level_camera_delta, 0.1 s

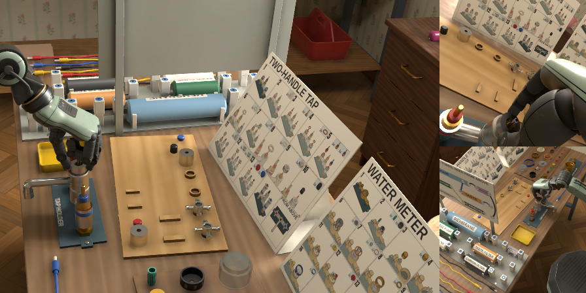R -226 796 1106, 0 100 0, 100 0 4, 14, tips 19 33 149, 20 79 150, 8 52 82, -13 49 73. Base. Camera 929, 5 55 83, 100 -9 0

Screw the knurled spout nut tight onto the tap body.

R500500500500532500486t502514497i502484496m500500496r500501497 B500500500
